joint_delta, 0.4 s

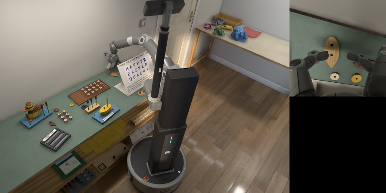R joints -11 77 32 54 -55 60 73, 739 327 874, 10 6 -99, 69 -72 2, 48, tips 0 -36 158, 30 121 160, 0 35 160, -30 125 157. Torso joints 887. Base. Camera -1124 596 2202, 70 -24 -67, -26 -96 8

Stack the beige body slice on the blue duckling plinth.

R473530485484498472536501t500500500i500504496m500500500r500500500 B500500500
